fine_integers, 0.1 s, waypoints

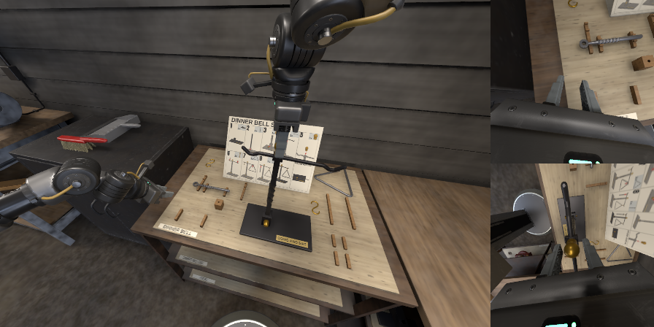R 465 -85 1161, 0 0 -100, 99 -14 -1, 39. L 554 315 879, 55 -25 -80, -55 -83 -12, 32. Base. Head 0 41. Camera 134 0 1396, 75 0 -66, 0 -100 0
46493,-8469,116141,-23638,-20602,15,3933,55365,31480,87884,27701,-8962,9733,3169,0,0,0,-12,7193

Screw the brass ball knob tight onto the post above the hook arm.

46484,-8502,116187,-16670,-26544,-15,3933,55449,31470,87827,27568,-9002,9843,3169,-1,0,-5,22,7194
